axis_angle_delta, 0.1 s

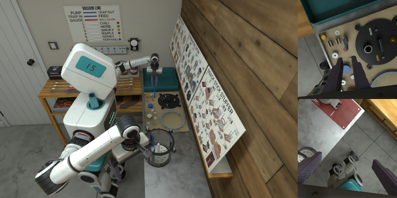R 359 -338 1295, 0 0 -100, -72 -70 0, 128. L 331 594 1033, 0 -2 -100, 100 1 0, 22. Base. Camera 481 -702 1997, -11 75 -66, 99 15 -1

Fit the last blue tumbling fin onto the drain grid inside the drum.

right position: 0.0 0.0 0.0
left position: -0.2 3.3 -0.3; rotation: 0.14 0.00 0.99 8.1
base: 0.0 0.0 0.0
